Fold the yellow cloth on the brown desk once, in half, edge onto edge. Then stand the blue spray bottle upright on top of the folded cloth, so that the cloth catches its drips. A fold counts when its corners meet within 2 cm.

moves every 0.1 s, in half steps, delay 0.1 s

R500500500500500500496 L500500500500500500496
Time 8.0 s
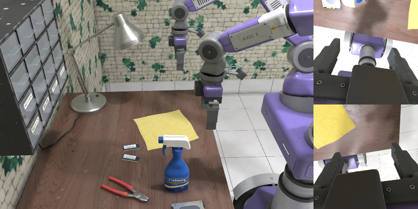C534 R523650553500600500498500600094e591562541 L538640441500600500499500600094e599550410

R501504498500494500500 L501504509500504500500
R500510496500484500489 L500512522500512500489
R499518491500468500500 L499522539500520500500
R499524487500456500481 L497530555500530500489
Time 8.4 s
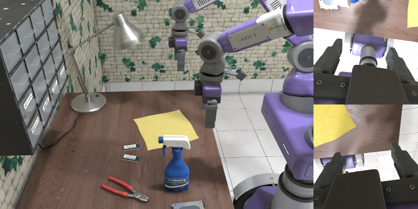C534 R523651553500600500490500599086e591562542 L538642444500600500505500600083e598550411

R498530484500448500500 L497536564500536500500
R498534484500444500493 L499540569500538500492
R498536484500442500500 L499544569500538500500
R498538484500442500492 L497546568500538500492
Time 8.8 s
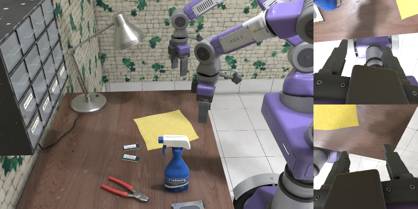C534 R523658549500600500452500588068e589564543 L538650458500600500531500595067e591554418

R500540485500442500500 L497548564502538501500
R500542485500442500492 L498550562502538501493
R499544487500442500500 L499554560500538500500
R497548486500442500493 L499558558500540500493
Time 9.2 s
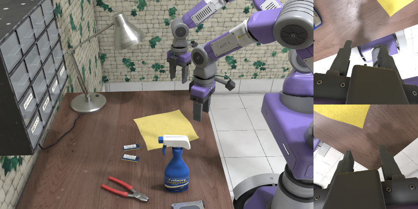C534 R523667546500600500419500558052e586568544 L538661472500600500557500582052e583560426

R499552487500442500500 L498562556502540501500
R499554487500442500493 L498566551502538501493
R498558488500442500500 L498570547499538502500
R498562490500442500495 L499576545499538502494
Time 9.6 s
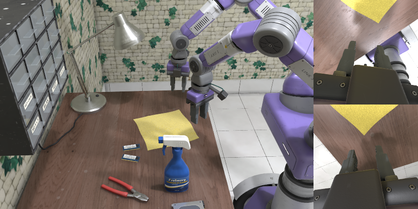C534 R522679543500600500402500518038e582573547 L538675484500600500579500561038e575570435

R499564493500444500500 L499580539502538501500
R499566491499448502500 L500580532502536501500
R500558494499456502500 L499568523500528500500
R502542496500468500500 L499552517500520500500
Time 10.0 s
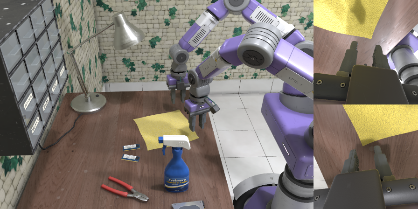C534 R522694541500600500404500473033e576584549 L538693493500600500594500535032e568585446

R501522498500482500500 L501530509500512500500
R500508500500494500497 L499510502502504501497
R500502500 L500500500502500501497
L500500500500500500497
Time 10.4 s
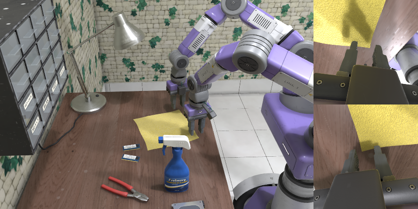C534 R522697541500600500406500465033e575586550 L538697494500600500595500530032e567588447

L500500500500500500497
hold
hold
hold
L500502500
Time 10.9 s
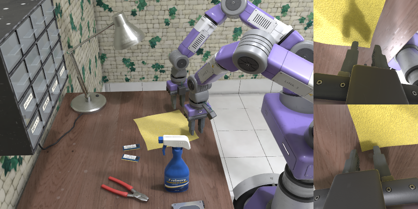C534 R522697541500600500406500466030e575586550 L538697494500600501595500530029e567588447

R500504500 L503506499
R501510498 L503510499498498499500
R501512498 L502510501
R500510500 L502510501500498500500
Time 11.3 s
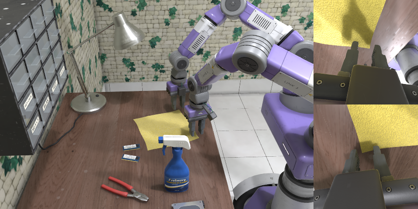C534 R522699541500600500406500466030e575587550 L538699494500600500595500531029e566588447

R500510500 L504510500499498502500
R501512498 L504512500499498502500
R501512498 L502512501500498500500
R500510500 L500512500
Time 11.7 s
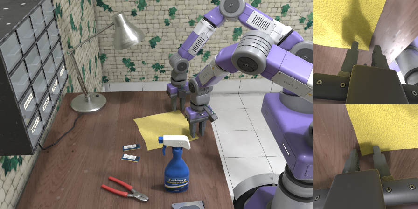C534 R522701540500600500406500466030e574588550 L539701494500600500595501532029e567589449

R500510500 L500510500
R499512502 L500510500
R499512502 L500512500
R500512500 L500512500
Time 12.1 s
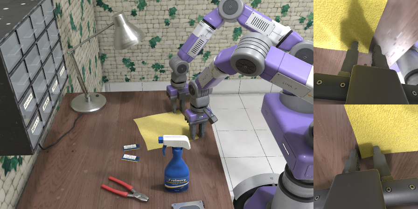C534 R522704540500600500406500466030e573590550 L539704494500600499595500533029e566591449

R500500500 L500500500
hold
hold
hold
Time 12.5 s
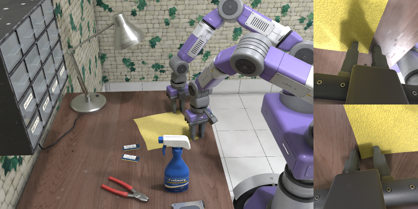C534 R522704540500600500406500466030e573590550 L539704494500600499594500533029e566591449

hold
hold
R500504500 L500504500
R500506500500500500471 L500506500500500500471
hold
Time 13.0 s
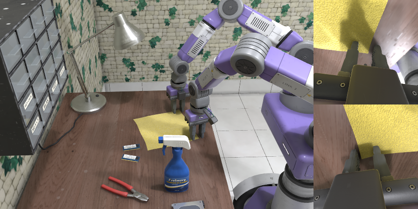C534 R522704540500600500406500466029e573590550 L539704494500600500594501533029e566591450

hold
hold
hold
hold
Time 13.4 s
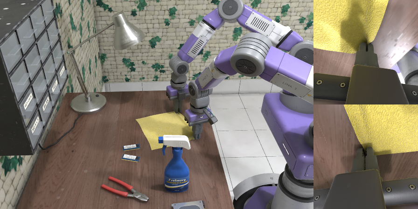C534 R522704540499600500406499466002e573590550 L539704494499600500594501533002e566591450

hold
hold
R497492501 L497492497
R492476499 L490476494
R479454493501500503500 L478454491
